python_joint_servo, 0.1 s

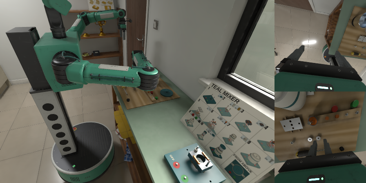R joints 88 29 -92 108 87 -88 79, 520 -64 99, 0 -1 -100, 1 -100 1, 23. L joints 133 65 -119 95 108 -99 27, 553 459 312, 0 0 -100, 0 -100 0, 110. Torso joints 602. Base. Camera 183 -943 647, 30 77 -57, 94 -35 3
right.servo_j([1.534, 0.498, -1.613, 1.888, 1.516, -1.531, 1.383])
right.gripper.move(0.023)
left.servo_j([2.316, 1.130, -2.083, 1.650, 1.881, -1.721, 0.464])
left.gripper.move(0.110)
torso.move(0.602)
base.move(0.000, 0.000, 0.000)

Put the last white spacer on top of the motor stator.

right.servo_j([1.522, 0.374, -1.614, 1.829, 1.505, -1.526, 1.447])
